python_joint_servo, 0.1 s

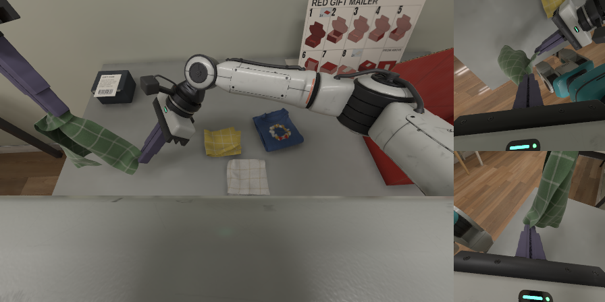R joints 70 4 -86 80 108 -58 -49, 338 210 151, -38 64 -67, 90 43 -10, 2. L joints 90 65 -67 104 117 -115 -148, 352 303 319, -27 -20 -94, -24 -94 26, 2. Torso joints 396. Base. Head 0 62. Camera 134 0 566, 47 0 -88, 0 -100 0
right.servo_j([1.221, 0.062, -1.499, 1.389, 1.893, -1.007, -0.858])
right.gripper.move(0.002)
left.servo_j([1.569, 1.142, -1.172, 1.818, 2.038, -2.015, -2.575])
left.gripper.move(0.002)
torso.move(0.396)
base.move(0.000, 0.000, 0.000)
head.move(0.002, 1.082)

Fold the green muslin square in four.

right.servo_j([1.270, 0.108, -1.512, 1.481, 1.876, -1.024, -0.736])
right.gripper.move(0.000)
left.servo_j([1.564, 1.150, -1.176, 1.834, 2.054, -2.017, -2.533])
left.gripper.move(0.001)
head.move(0.001, 1.081)
